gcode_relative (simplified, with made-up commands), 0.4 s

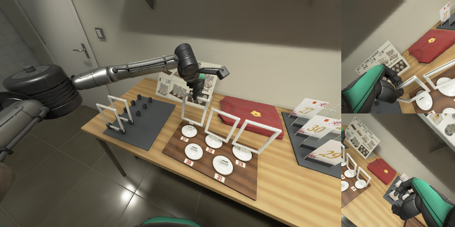R 239 -471 454, 1 0 -100, 98 -21 1, 22, tips 15 28 124, 24 65 125, 6 65 125, -10 40 66, -21 39 59. L 544 -70 257, 6 -2 -100, -91 41 -6, 4, tips 15 -36 124, 23 -55 126, 6 -55 125, -10 -43 56, -22 -42 51. Base. Head 4 41. Camera 98 6 566, 73 6 -68, 8 -100 0

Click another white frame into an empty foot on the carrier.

T1 G91 G1 X0.0 Y0.0 Z0.0 A0.0 B0.0 C0.0 S22.2
T2 G91 G1 X0.0 Y1.6 Z-7.5 A0.0 B0.0 C0.0 S0.0
